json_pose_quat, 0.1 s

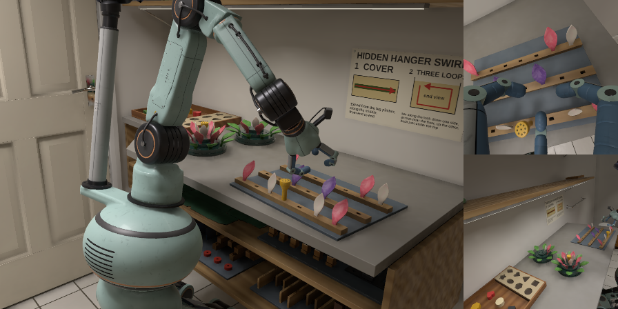R 125 -408 140, 65 -17 -74, -70 -49 -51, 47, tips 0 -31 132, 27 16 132, -27 16 133. Base. Camera -830 -818 499, 77 55 -32, 59 -81 2
{"arm": {"position": [0.125, -0.408, 0.140], "rotation": [0.109, -0.793, 0.491, -0.345], "gripper": 0.047, "thumb": [0.000, -0.031, 0.132], "index": [0.027, 0.016, 0.132], "middle": [-0.027, 0.016, 0.133]}, "base": [0.000, 0.000, 0.000]}

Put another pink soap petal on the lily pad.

{"arm": {"position": [0.086, -0.441, 0.125], "rotation": [0.150, -0.709, 0.593, -0.351], "thumb": [0.000, -0.032, 0.132], "middle": [-0.027, 0.015, 0.133]}}
